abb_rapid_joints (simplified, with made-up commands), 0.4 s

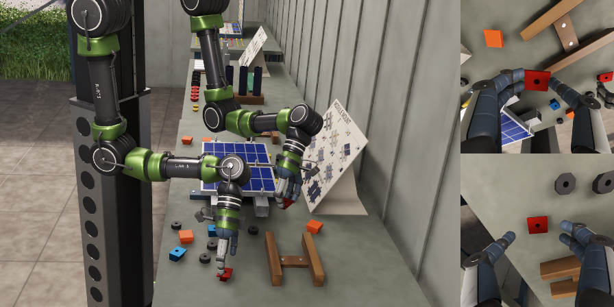R joints -16 -3 101 -40 -93 -98, 455 -187 57, 0 0 -100, -35 94 0, 71, tips 0 -45 146, 12 44 147, -12 43 147. L joints -13 10 100 40 -99 111, 503 49 143, 0 0 -100, -4 -100 0, 35, tips 0 25 144, 12 -26 146, -12 -26 146. Torso joints 725. Base. Camera 1023 -1111 845, -48 78 -41, 84 54 5
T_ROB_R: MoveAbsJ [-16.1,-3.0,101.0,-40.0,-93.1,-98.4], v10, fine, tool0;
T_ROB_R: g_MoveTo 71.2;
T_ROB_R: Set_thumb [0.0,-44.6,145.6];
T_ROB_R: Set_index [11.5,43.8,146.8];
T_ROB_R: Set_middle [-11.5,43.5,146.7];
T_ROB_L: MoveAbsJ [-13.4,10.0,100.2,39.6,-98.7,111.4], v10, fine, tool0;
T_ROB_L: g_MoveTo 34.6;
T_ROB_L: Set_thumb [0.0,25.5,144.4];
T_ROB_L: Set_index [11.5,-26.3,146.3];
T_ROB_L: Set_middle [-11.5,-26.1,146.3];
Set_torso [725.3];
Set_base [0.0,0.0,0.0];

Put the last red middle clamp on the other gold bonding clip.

T_ROB_R: MoveAbsJ [-16.1,-2.8,94.9,-39.9,-88.4,-95.0], v100, fine, tool0;
T_ROB_R: g_MoveTo 34.4;
T_ROB_R: Set_thumb [0.0,-24.7,145.6];
T_ROB_R: Set_index [11.5,24.1,146.8];
T_ROB_R: Set_middle [-11.5,23.8,146.7];
T_ROB_L: g_MoveTo 20.0;
T_ROB_L: Set_thumb [0.0,10.9,139.6];
T_ROB_L: Set_index [11.5,-13.4,143.1];
T_ROB_L: Set_middle [-11.5,-13.2,143.1];
Set_base [0.0,0.1,0.0];
